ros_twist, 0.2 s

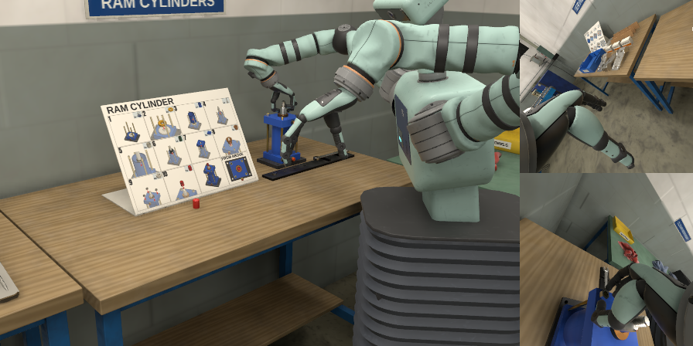R 420 -518 158, 0 0 -100, -94 -34 0, 12, tips 14 22 90, 14 56 92, 5 36 61. L 328 436 309, 0 0 -100, -94 -35 0, 81, tips 13 10 103, 18 -89 104, 3 -90 105. Base. Camera 346 1295 576, 8 -94 -33, -100 -9 1

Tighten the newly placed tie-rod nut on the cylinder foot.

right_twist: {linear: {x: 0.000, y: 0.000, z: -0.002}, angular: {x: 0.01, y: 0.00, z: 0.06}}
right_gripper: {position: 0.012}
right_thumb: {thumb_x: 0.000, thumb_y: 0.000, thumb_z: 0.000}
right_index: {index_x: 0.000, index_y: 0.000, index_z: 0.000}
right_middle: {middle_x: 0.000, middle_y: -0.001, middle_z: 0.005}
left_twist: {linear: {x: -0.002, y: 0.000, z: 0.000}, angular: {x: 0.00, y: 0.00, z: 0.00}}
left_gripper: {position: 0.081}
left_thumb: {thumb_x: 0.000, thumb_y: 0.000, thumb_z: 0.000}
left_index: {index_x: 0.000, index_y: 0.000, index_z: 0.000}
left_middle: {middle_x: 0.000, middle_y: 0.000, middle_z: 0.000}
cmd_vel: {linear: {x: 0.000, y: 0.000}, angular: {z: 0.00}}
